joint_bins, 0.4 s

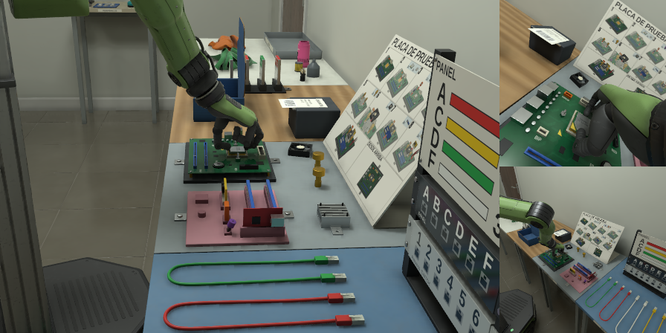R joints -55 95 121 -40 114, 359 -400 827, 2 6 -100, 94 -34 -1, 16, tips 17 25 107, 17 67 108, 6 45 63, -10 43 56. Torso joints 703. Base. Camera -118 -1432 1273, 41 83 -39, 90 -43 2

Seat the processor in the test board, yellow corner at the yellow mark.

129 126 127 130 126 3 128 128 128 128 128 128 128 128 128 128 128 128 128 128 128 128
